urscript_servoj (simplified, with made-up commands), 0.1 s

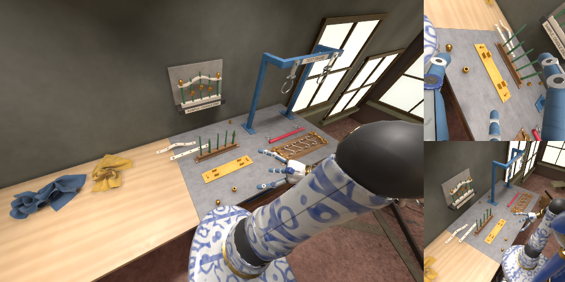R joints 89 13 13 131 45 81 -68, 280 -165 214, 59 62 -51, 77 -62 14, 142, tips 0 -82 147, 71 41 147, -71 41 147. Torso joints 503. Base. Camera 18 131 728, 67 -17 -72, -24 -97 0
servoj([1.5574, 0.2301, 0.2239, 2.2905, 0.7787, 1.4054, -1.1816])
rq_move(0)
set_thumb([0.000, -0.082, 0.147])
set_index([0.071, 0.041, 0.147])
set_middle([-0.071, 0.041, 0.147])
set_torso([0.503])
set_base([0.000, 0.000, 0.0000])

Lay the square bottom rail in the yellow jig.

servoj([1.3527, 0.1888, 0.1928, 2.2831, 0.6973, 1.2846, -0.9875])
